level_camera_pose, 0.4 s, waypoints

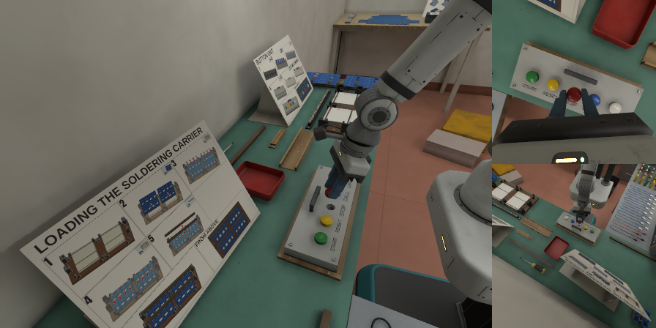R 186 469 488, -26 97 0, 1 0 100, 28. Base. Camera 1370, -4 61 79, 100 6 0
R546617372474597500501500600028 B500500500

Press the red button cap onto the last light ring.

R547623372474597501501499600018
